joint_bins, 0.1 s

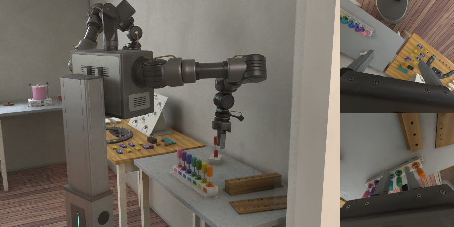R joints 97 55 -118 126 -69 -6 13, 387 -347 199, -5 3 -100, -58 -81 0, 37. L joints 137 28 -93 137 -69 41 -154, 332 160 501, 0 0 -100, 0 100 0, 110. Torso joints 919. Base. Camera -1040 -1374 734, 71 67 -21, 68 -73 -2

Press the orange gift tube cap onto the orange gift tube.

127 125 129 124 128 127 128 87 128 128 128 128 128 128 128 255 128 128 128 128
